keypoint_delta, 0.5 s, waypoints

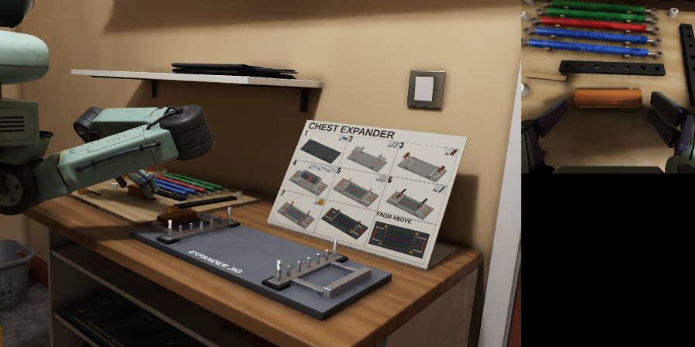R -335 319 1335, 37 79 48, 79 0 -61, 120. Base. Camera 354, 1 19 98, 100 -5 0

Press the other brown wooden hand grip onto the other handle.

R500500500523501481477501516
